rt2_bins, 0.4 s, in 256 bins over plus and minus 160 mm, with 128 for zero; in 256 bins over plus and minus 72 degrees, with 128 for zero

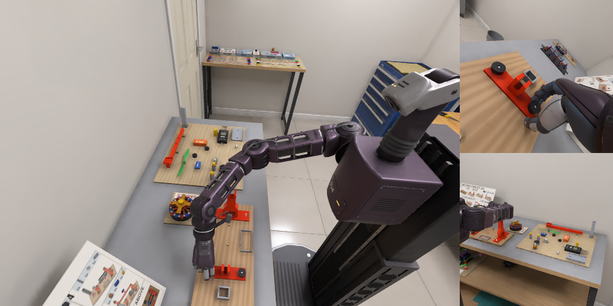R 496 170 893, 0 0 -100, -15 99 0, 32, tips 13 20 104, 21 63 106, 6 65 106, -8 34 55, -18 33 50. Base. Camera 442 432 1614, 3 -75 -66, -100 -7 4

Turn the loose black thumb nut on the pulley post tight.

0 124 146 128 128 128 128 170 128 128 128 128 127 128 128 128 127 128 128 128 128 128 128 128 128 128
